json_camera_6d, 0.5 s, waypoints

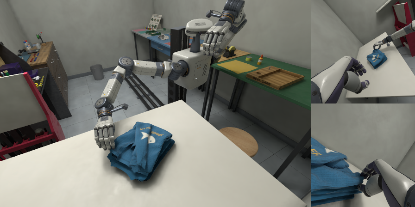R -180 176 620, 24 96 -16, 17 -21 -96, 21, tips 16 30 124, 20 66 125, 4 65 125, -12 65 121, -28 67 109. L 244 -237 687, -12 90 41, 69 -22 69, 22, tips 15 -28 124, 21 -66 125, 4 -65 125, -13 -67 121, -28 -68 109. Base. Camera 1362, -5 -81 -58
{"right": {"position": [-0.180, 0.176, 0.620], "rotation": [0.957, -0.201, 0.210, 0.168, -0.207, -0.964], "gripper": 0.021, "thumb": [0.016, 0.030, 0.124], "index": [0.020, 0.066, 0.125], "middle": [0.004, 0.065, 0.125], "ring": [-0.012, 0.065, 0.121], "little": [-0.028, 0.067, 0.109]}, "left": {"position": [0.244, -0.237, 0.687], "rotation": [-0.713, -0.368, 0.596, 0.690, -0.221, 0.689], "gripper": 0.022, "thumb": [0.015, -0.028, 0.124], "index": [0.021, -0.066, 0.125], "middle": [0.004, -0.065, 0.125], "ring": [-0.013, -0.067, 0.121], "little": [-0.028, -0.068, 0.109]}, "base": [0.000, 0.000, 0.000]}

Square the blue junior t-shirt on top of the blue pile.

{"right": {"position": [-0.184, 0.173, 0.627], "rotation": [0.955, -0.205, 0.213, 0.172, -0.201, -0.964], "gripper": 0.054, "thumb": [0.015, 0.005, 0.124], "index": [0.021, 0.075, 0.125], "middle": [0.004, 0.075, 0.125], "ring": [-0.012, 0.076, 0.121], "little": [-0.028, 0.078, 0.109]}, "left": {"position": [0.243, -0.236, 0.687], "rotation": [-0.713, -0.368, 0.596, 0.690, -0.222, 0.689], "gripper": 0.023, "thumb": [0.015, -0.027, 0.124], "index": [0.021, -0.066, 0.126], "middle": [0.004, -0.066, 0.125], "ring": [-0.013, -0.067, 0.121], "little": [-0.028, -0.067, 0.109]}, "base": [0.000, 0.000, 0.000]}
